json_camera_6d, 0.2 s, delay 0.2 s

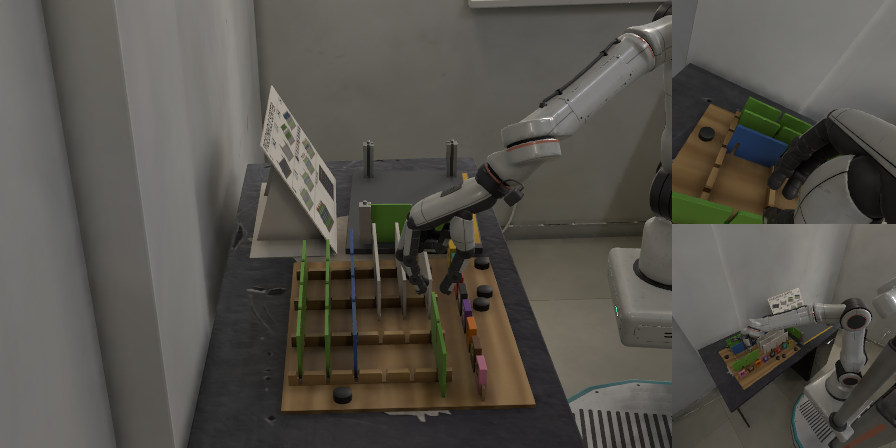R 169 100 1587, -4 93 37, -97 -12 20, 19, tips 22 46 177, 34 87 178, 9 87 178, -14 57 94, -31 56 85. Base. Camera 941, -3 -90 -43
{"arm": {"position": [0.169, 0.100, 1.587], "rotation": [-0.233, 0.352, -0.907, -0.972, -0.124, 0.202], "gripper": 0.019, "thumb": [0.022, 0.046, 0.177], "index": [0.034, 0.087, 0.178], "middle": [0.009, 0.087, 0.178], "ring": [-0.014, 0.057, 0.094], "little": [-0.031, 0.056, 0.085]}, "base": [0.000, 0.000, 0.000]}

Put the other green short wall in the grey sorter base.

{"arm": {"position": [0.175, 0.138, 1.530], "rotation": [-0.022, 0.323, -0.946, -0.999, -0.045, 0.008], "gripper": 0.019, "thumb": [0.022, 0.045, 0.177], "index": [0.034, 0.086, 0.178], "middle": [0.009, 0.087, 0.177], "ring": [-0.014, 0.057, 0.094], "little": [-0.030, 0.056, 0.085]}, "base": [0.000, 0.000, 0.000]}
